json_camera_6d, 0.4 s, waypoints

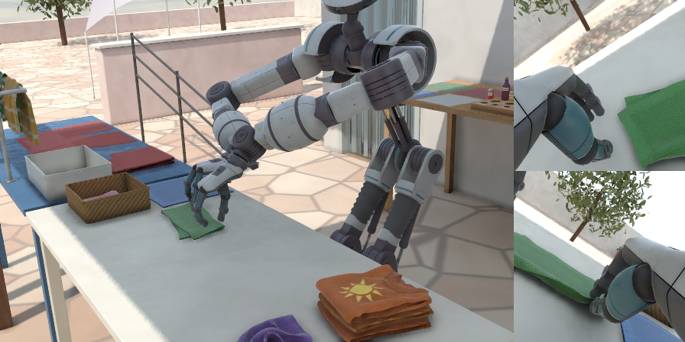R -211 92 2112, -42 91 -2, -74 -36 -57, 0, tips 21 45 154, 30 65 156, 5 63 154. L -135 138 1842, -4 97 24, 81 -11 58, 44, tips 21 -26 153, 30 -90 155, 6 -90 154. Base. Camera 747, -5 -95 -30
{"right": {"position": [-0.211, 0.092, 2.112], "rotation": [0.523, 0.227, -0.822, -0.740, -0.358, -0.570], "gripper": 0.000, "thumb": [0.021, 0.045, 0.154], "index": [0.030, 0.065, 0.156], "middle": [0.005, 0.063, 0.154]}, "left": {"position": [-0.135, 0.138, 1.842], "rotation": [-0.586, -0.219, 0.780, 0.810, -0.113, 0.576], "gripper": 0.044, "thumb": [0.021, -0.026, 0.153], "index": [0.030, -0.090, 0.155], "middle": [0.006, -0.090, 0.154]}, "base": [0.000, 0.000, 0.000]}

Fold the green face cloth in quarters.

{"right": {"position": [-0.211, 0.092, 2.112], "rotation": [0.523, 0.227, -0.822, -0.740, -0.358, -0.570], "gripper": 0.000, "thumb": [0.026, 0.084, 0.136], "index": [0.029, 0.037, 0.142], "middle": [0.007, 0.053, 0.148]}, "left": {"position": [-0.148, 0.140, 1.856], "rotation": [-0.550, -0.358, 0.755, 0.830, -0.129, 0.543], "gripper": 0.041, "thumb": [0.021, -0.027, 0.153], "index": [0.030, -0.089, 0.155], "middle": [0.006, -0.089, 0.154]}, "base": [0.000, 0.000, 0.000]}
